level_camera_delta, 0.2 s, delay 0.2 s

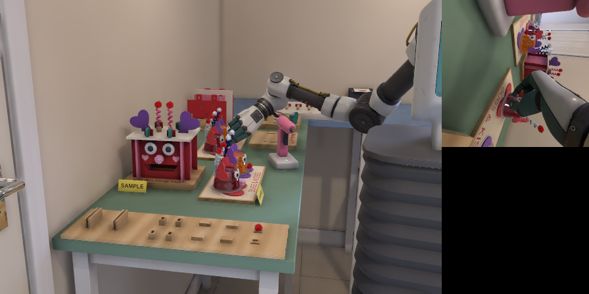R 29 393 1478, -75 64 14, -19 0 -98, 0, tips 15 36 123, 16 58 125, 6 45 63, -10 41 56, -22 42 51. Base. Camera 434, 0 27 96, 100 0 0

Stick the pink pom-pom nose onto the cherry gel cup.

R498502500500499500499t501509497i501492497m500500500r499502499l500500500 B500500500
